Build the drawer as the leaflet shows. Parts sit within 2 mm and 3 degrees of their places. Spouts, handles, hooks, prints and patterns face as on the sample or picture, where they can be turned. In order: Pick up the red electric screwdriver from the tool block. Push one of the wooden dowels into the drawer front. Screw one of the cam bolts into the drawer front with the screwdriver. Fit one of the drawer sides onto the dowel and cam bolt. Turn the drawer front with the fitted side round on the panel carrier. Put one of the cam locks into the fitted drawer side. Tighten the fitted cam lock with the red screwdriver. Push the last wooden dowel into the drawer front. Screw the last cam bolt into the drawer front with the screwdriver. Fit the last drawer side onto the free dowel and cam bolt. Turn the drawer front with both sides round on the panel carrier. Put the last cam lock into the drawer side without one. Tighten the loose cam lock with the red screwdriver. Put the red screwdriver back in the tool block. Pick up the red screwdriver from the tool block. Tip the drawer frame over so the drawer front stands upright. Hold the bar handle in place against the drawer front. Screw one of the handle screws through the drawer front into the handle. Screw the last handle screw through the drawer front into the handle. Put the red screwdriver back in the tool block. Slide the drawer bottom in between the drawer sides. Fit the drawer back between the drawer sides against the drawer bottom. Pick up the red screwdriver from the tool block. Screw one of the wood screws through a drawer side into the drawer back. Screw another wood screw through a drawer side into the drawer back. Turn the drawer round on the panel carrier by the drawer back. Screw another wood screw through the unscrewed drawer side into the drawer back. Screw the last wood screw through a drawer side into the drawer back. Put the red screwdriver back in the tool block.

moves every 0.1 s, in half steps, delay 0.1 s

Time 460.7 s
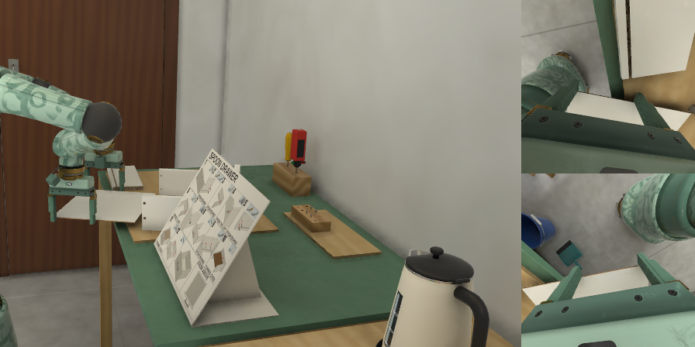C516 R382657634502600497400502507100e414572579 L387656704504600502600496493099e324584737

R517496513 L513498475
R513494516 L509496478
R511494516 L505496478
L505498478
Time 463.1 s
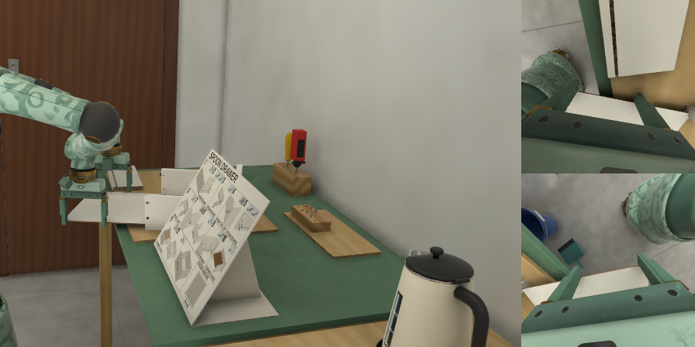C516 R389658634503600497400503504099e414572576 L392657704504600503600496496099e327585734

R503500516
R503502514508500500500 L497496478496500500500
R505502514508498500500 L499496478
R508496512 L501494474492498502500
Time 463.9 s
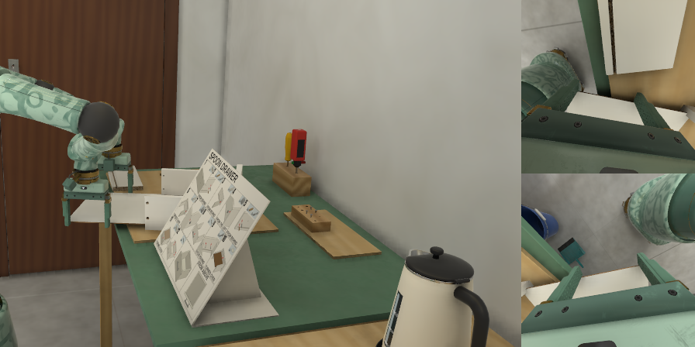C516 R391658633502600498400502502100e414571574 L393657703504600503600496498099e328585732

R530494511 L529494475
R538494511 L537494475
R544494510 L543494474
R546494510 L545494474
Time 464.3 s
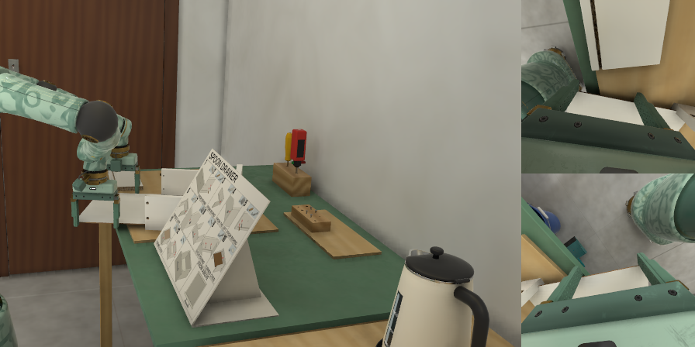C516 R399658633502600498400502501100e413570571 L401657703504600503600496499099e333585725

R544496510 L545494474
R538496511 L539494475
R532496511 L531494475
R522496511 L523494475
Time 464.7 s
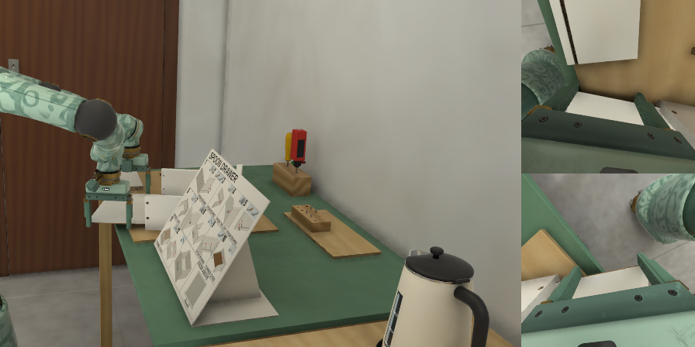C516 R407657633502600498400502501100e413569570 L408657703504600503600496499099e337584718

R514496511 L515494475
R508498512
hold
hold
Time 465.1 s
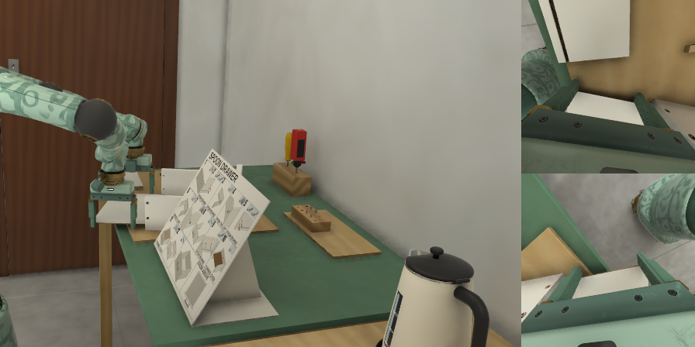C516 R409657632502600498400502501100e413569570 L410657703504600503600496499099e340584714

R502498502 L501494484
R502496492 L502494494
R501494484 L502492504
R499492480 L501490514
R500492488 L501492514
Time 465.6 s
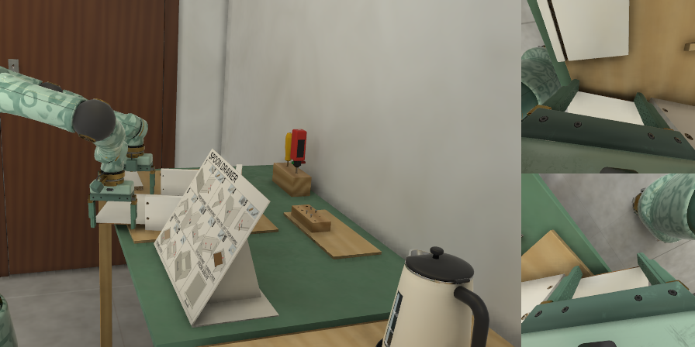C516 R409657631503600500400503502100e413569567 L411656703504600501600496498099e340583714

R500496496
hold
hold
R498480498 L498486500
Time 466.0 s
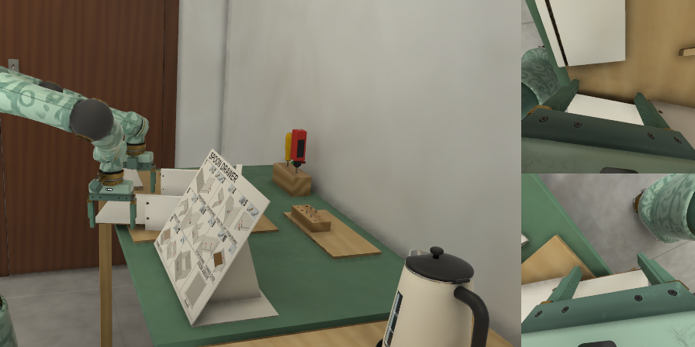C516 R409656629503600500400503502100e412568565 L411655704504600500600496498099e339583715

R496462502500500500497 L498472500
R487454517 L498464500
R475458535500500500463 L498464500
R462476557e514488564 L500468500
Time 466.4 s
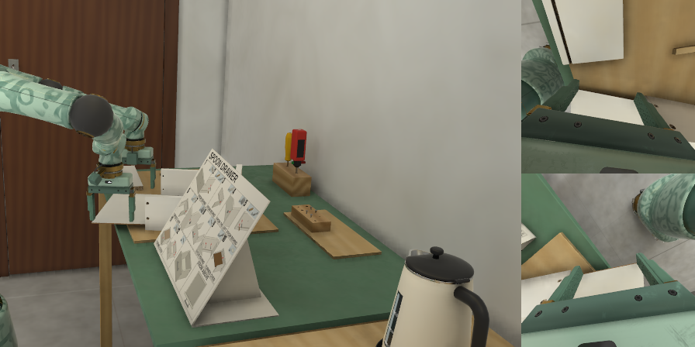C516 R407649631503600501400503502082e413564566 L411649704504600500600496498099e339580718

R451496576498500500460 L500474500
R447504584500500502464 L498486500
R445506584500500502470
R447504580
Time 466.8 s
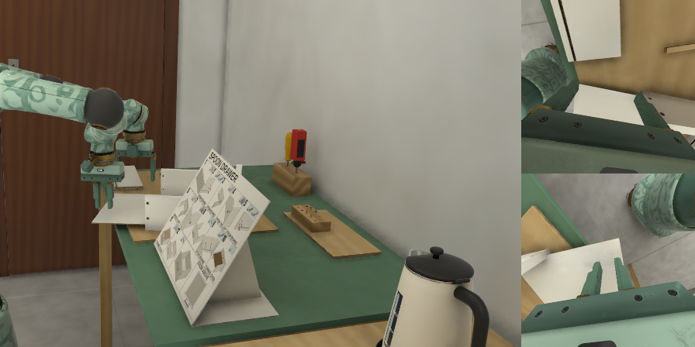C516 R399648645503600500400503502024e415564581 L411645704504600500600496498099e339579720

R449504578
R454504568502502502500
R462502555
R472500541
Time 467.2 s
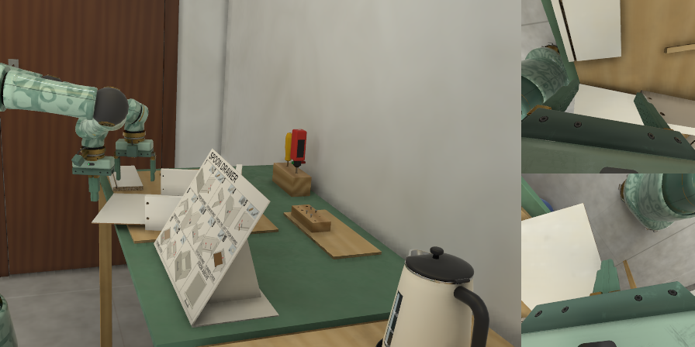C516 R388649662502600500400502502000e414567600 L411645704504600500600496498099e339579719

R479500531
R489500516
hold
hold
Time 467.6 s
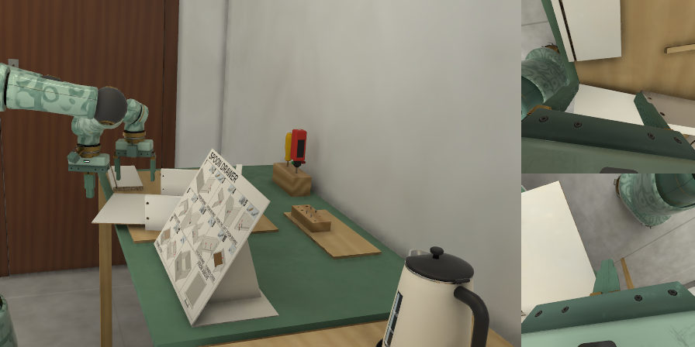C516 R383649669502600500400502503000e411568608 L411645704504600500600496498099e339579719

hold
hold
R504520498500498500500
R510540496
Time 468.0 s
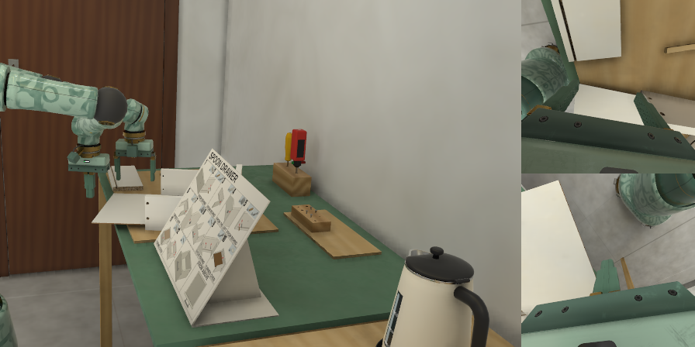C516 R384649669502600500400502503000e411568608 L411645704504600500600496498099e339579719

R520542493
R528530495
R532516497
R538504499
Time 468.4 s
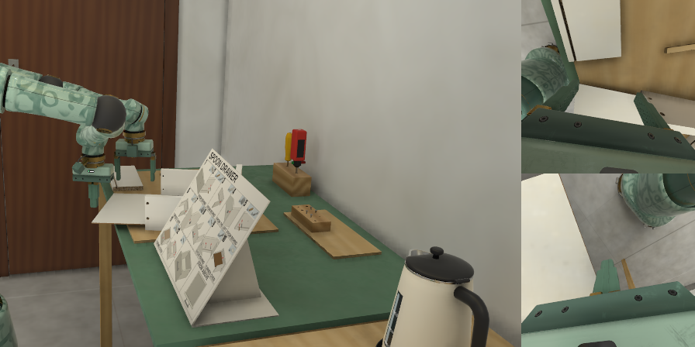C516 R388657668502600500400502502000e411573606 L411645704504600500600496498099e339579720

R550498500
R562498500
R572498497
R576498497
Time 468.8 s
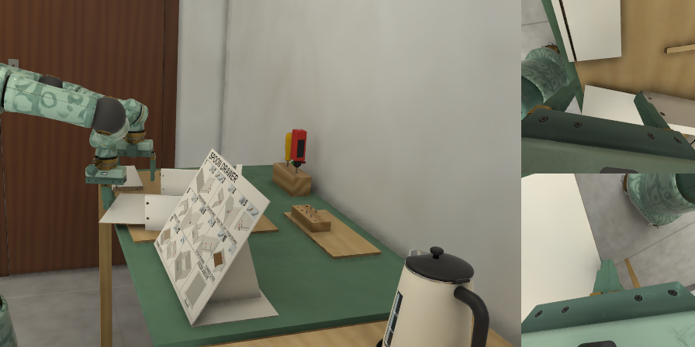C516 R398657668501600500400501502000e412573603 L411645704504600500600496498099e339579720

R578498499
R580498497
R576498497
R570498499
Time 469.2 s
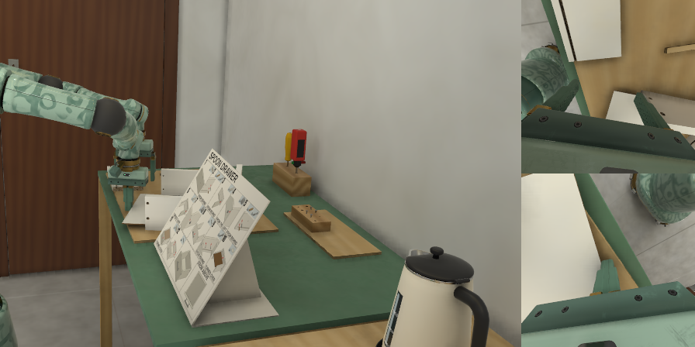C516 R415657667501600500400501502000e412574601 L411645704504600500600496498099e339579720

R558498500
R542498500
R522498499
hold
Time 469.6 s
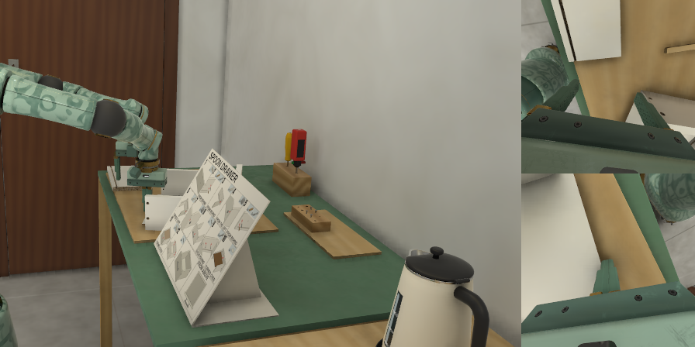C516 R428657667501600500400501502000e412575602 L411645704504600500600496498099e339579720

hold
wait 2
R502498498
R508498498498498498500
R512498500
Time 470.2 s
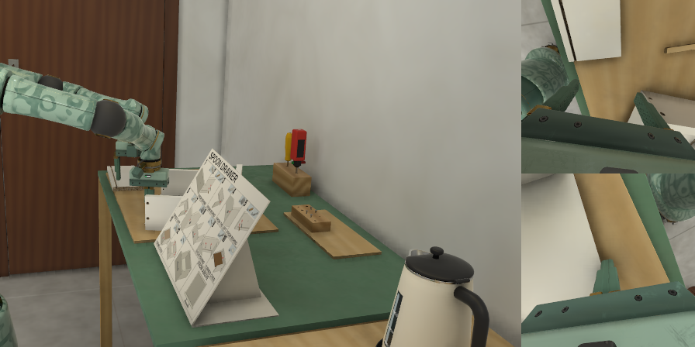C516 R429657667502600500400502502000e412575602 L411645704504600500600496498099e339579719

R510498500
R510498500
R510498500
R510500500
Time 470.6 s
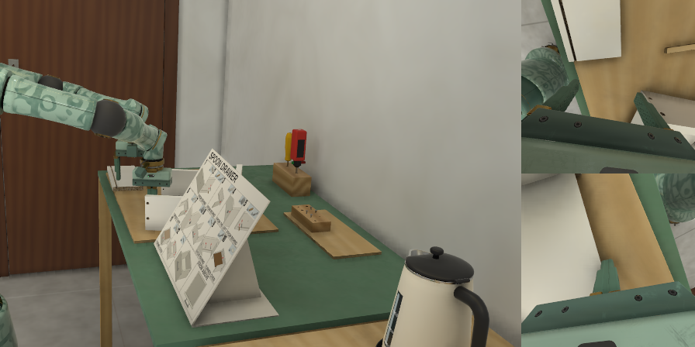C516 R431656667502600500400502501000e411575603 L411645704504600500600496498099e339579719

R510500500
R500498500
R498500500
hold
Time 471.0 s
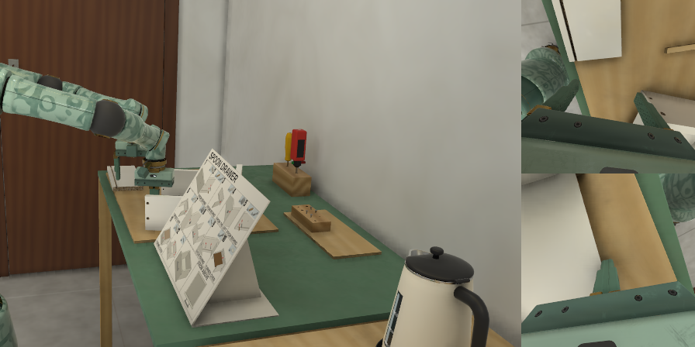C516 R432656667502600500400502501000e411575603 L411645704504600500600496498099e339579720

hold
hold
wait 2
E512499
E538498
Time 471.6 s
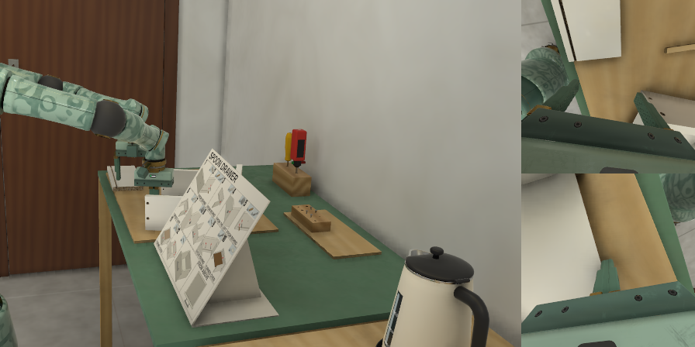C516 R432657667502600500400502501000e411575603 L411645704504600500600496498099e339579720

E572497
E602495
E618494
E617494
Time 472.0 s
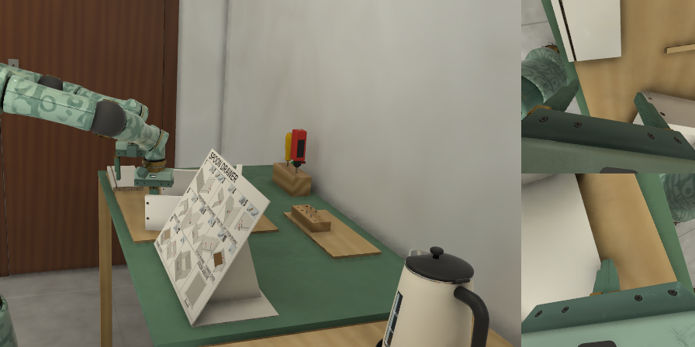C516 R432657667502600500400502501000e411575603 L411645704504600500600496498099e339579719

E598495
E565497
hold
hold
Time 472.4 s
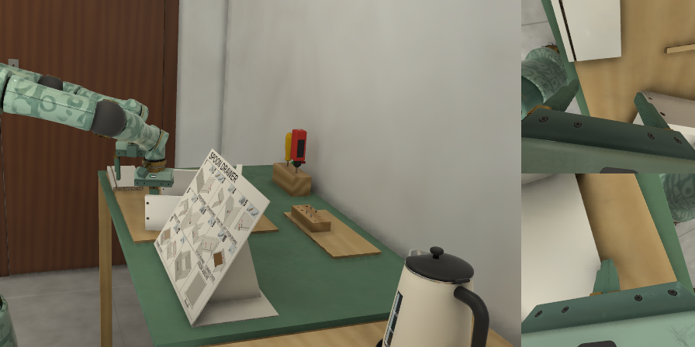C516 R432657667502600500400502501000e411575603 L411645704504600500600496498099e339579719

hold
hold
hold
hold
R488490498502502501500 L490498515500494500500
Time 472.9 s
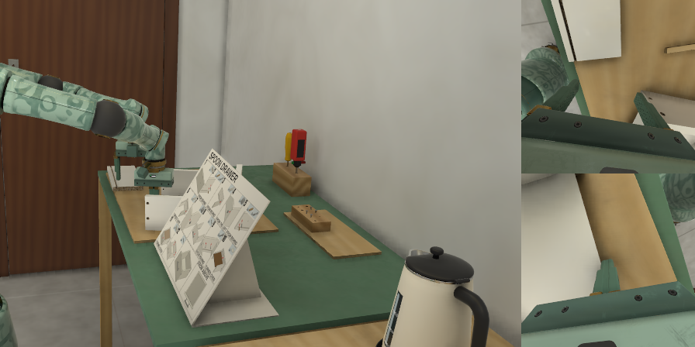C516 R432657667502600500400502501000e411575603 L411645704504600500600496498099e339579719

R477478496 L482496534500490500500
R477462499 L473494551499486502500
R484452500 L469494562500480503510
R490456499 L464494571500476503500
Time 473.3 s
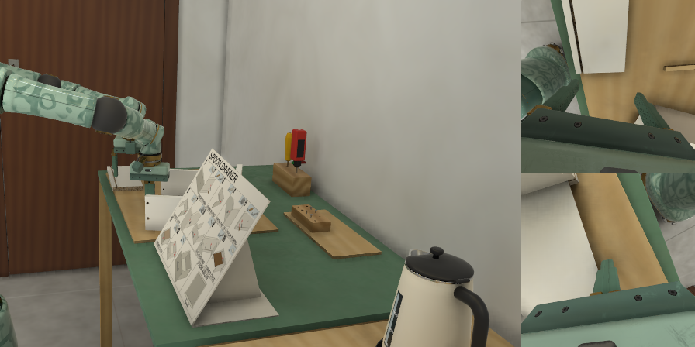C516 R428651667502600500400502502000e413572600 L407644713503600500600497507099e336579725

R493468499 L461492574499476504500
R494482501 L465492570497478503500
L471494559499482502500
L477496543500486503500
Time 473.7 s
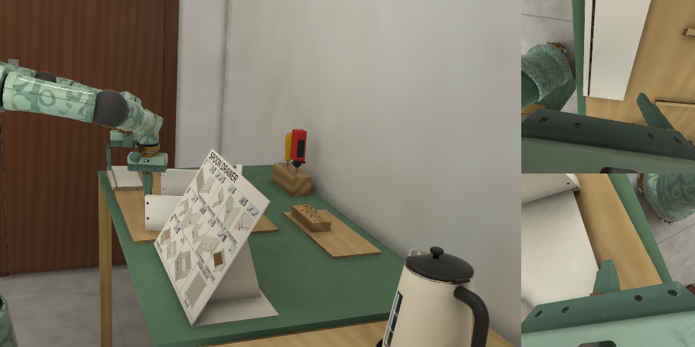C516 R427645667502600500400502502000e414568599 L399643729501600500597499525109e327578737

L483496530500490503500
L492498516500494500500
hold
hold
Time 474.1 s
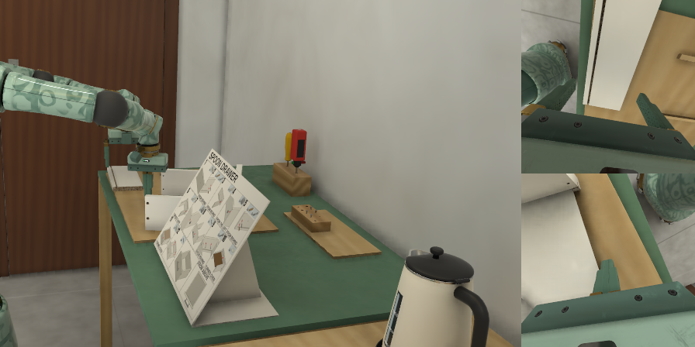C516 R427645667502600500400502502000e414568599 L396643734501600500595499530109e325578739

hold
hold
L499518502
L499538502
L500550500
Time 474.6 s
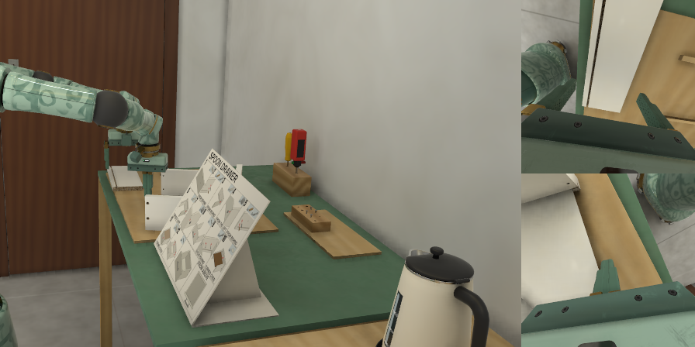C516 R427645667502600500400502502000e414568599 L396647734501600500595499530109e325580738

L500552500
L498546499
L498536499
L500520500
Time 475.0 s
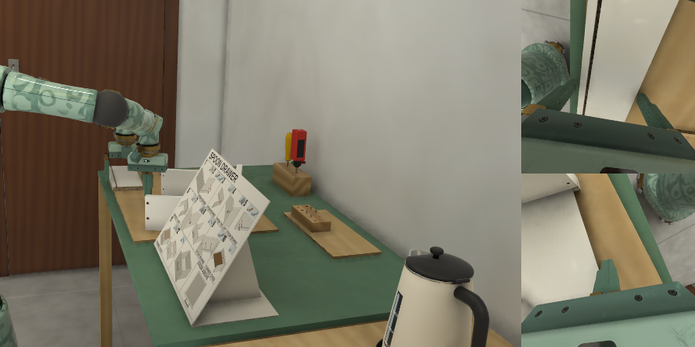C516 R427645667502600500400502502000e414568599 L396657734501600499595500530109e326585735

hold
hold
L500498500503500500460
L500498500503500500460
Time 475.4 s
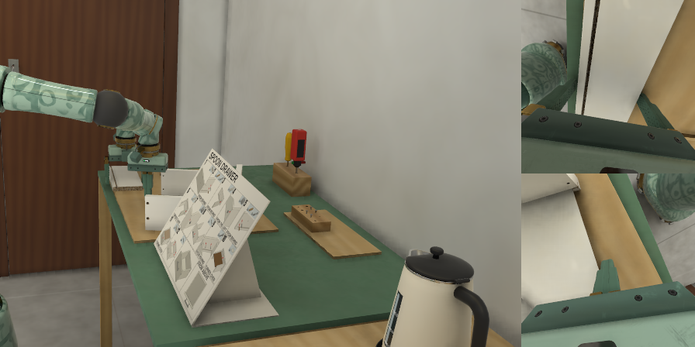C516 R427645667502600500400502502000e414568599 L397658734501600500595499530099e326585734

L498498499500500500460
L498498499500500500490
L498500499500500500490
L498498499500500500490
hold
L500498500
hold
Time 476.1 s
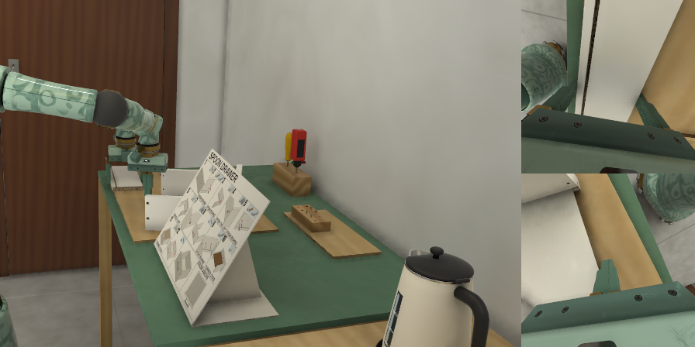C516 R427645667502600500400502502000e414568599 L396658734501600500595499530099e326585734

hold
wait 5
R493480502 L498474499e498482512
R486458507500498500500 L500452497e493470520
R481436510500496500500 L502434488504500493500
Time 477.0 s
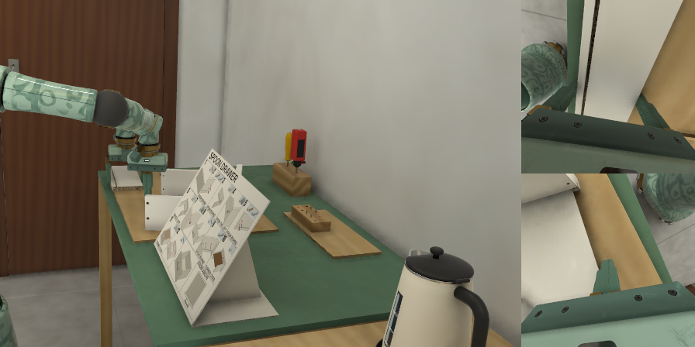C516 R426643667502600500400502502000e414566599 L397655734501600500595499530099e326582736

R477424515500494500500 L504430477507500482500
R473410517500494500500 L509444471509500474500
R469402518499494502500 L513466466510500466500
R469398521499492502500 L514478465512500463500
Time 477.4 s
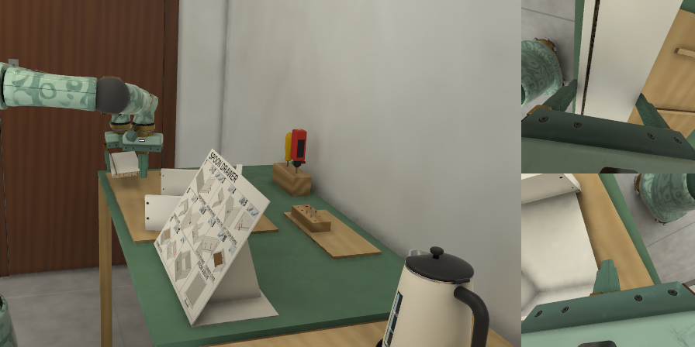C516 R421626670502600500400502497000e415555600 L398643729516599506594483530099e319579744

R471398525500492503500 L514480467514500462500
R473400529500490500500 L513482472512500463500
R473402535500488500540 L513484475512498463500
R473410551499484502540 L514484477514498462500
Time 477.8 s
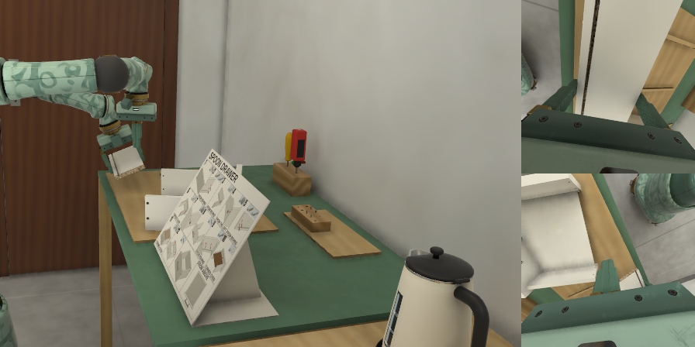C516 R416607675502600500400502492000e413546603 L401639723539591514587459528099e315580747

R475428565499482502527 L512484479514500462500
R476464579500480503500 L511482481511500462500
R478496589502478501500 L512482479511500462500
R479520581500480500500 L512480479514500462500
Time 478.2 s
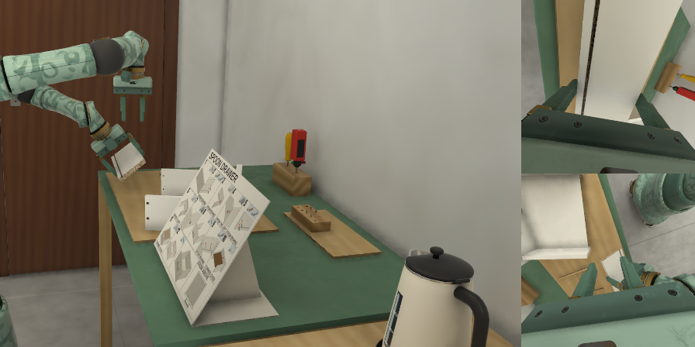C516 R411592689500600500402500478042e407539616 L404636719563575521571434524099e310586747

R480528567500486500500 L512478476514500462500
R484528547501490498500 L509476474514498462500
R489520532501494498500 L509474471514498462500
R494512516 L511470465514500462500
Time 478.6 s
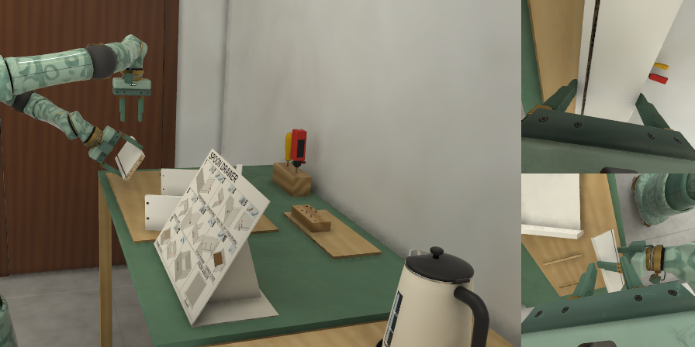C516 R406597704500600499406499467042e398545633 L406631713582549529547413516099e307596743

R498504506 L512468463514500462500
L511466459514498462500e510530469
L510464454515498463500
L509464455513500466500
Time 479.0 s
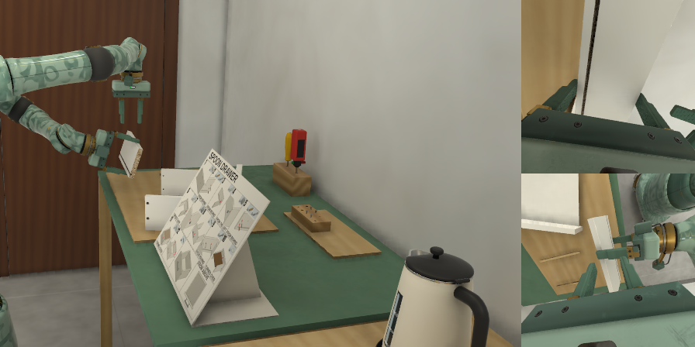C516 R406598706500600500406500466042e397546634 L409625705592522533520402508099e309603736

L506468458510500472500
L504474467508500478500
L502480476506500484500
L500488487
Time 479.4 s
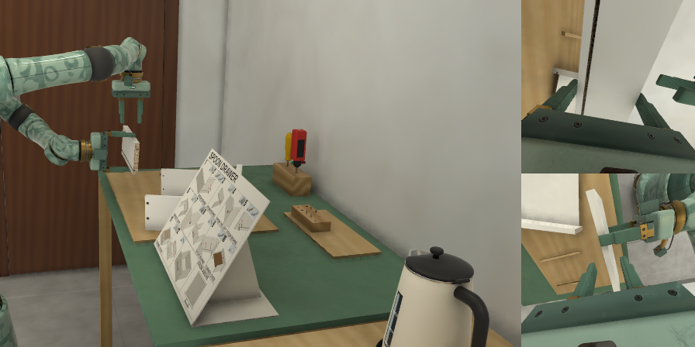C516 R406598706500600500406500466042e398546634 L410619698594503534503400502099e311606731

hold
hold
L500498500503500500500
hold
hold
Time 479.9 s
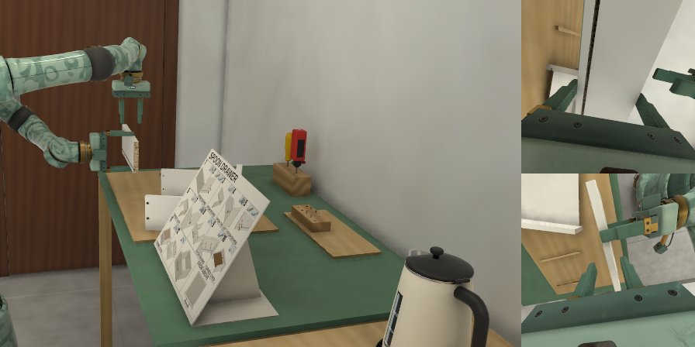C516 R406598706500600500406500466042e398546634 L411618696594500534499400500099e311607730

hold
R498518499502498501500
R498536499
R498548499e504520498
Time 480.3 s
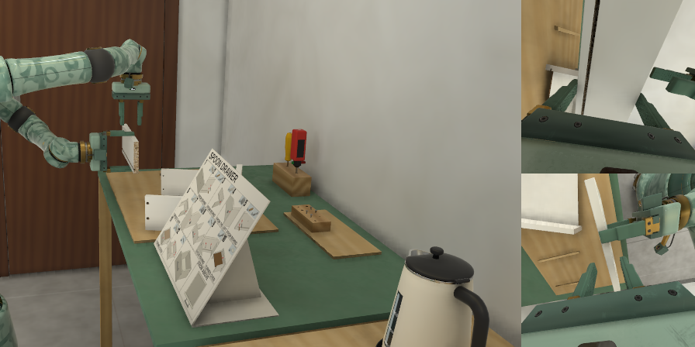C516 R406601706499600500406499466042e398547634 L411618696594499534499400500099e311607730

R496548499
R496544499
R497534497
R500520497
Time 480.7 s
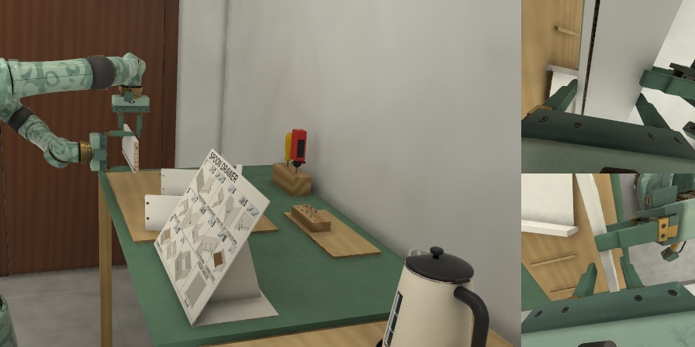C516 R405611706499600500406499466042e399551634 L411618696594500534499400500099e311607730

hold
hold
R497498500500500500460
R498498499500500500460
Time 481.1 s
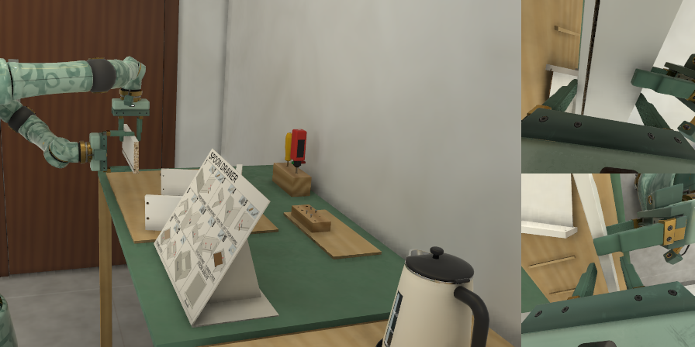C516 R406613706499600500406499466042e399553633 L411618696594499534499400500099e311607730

R498498499500500500463
hold
hold
L498498499
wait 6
L498498499500500500510
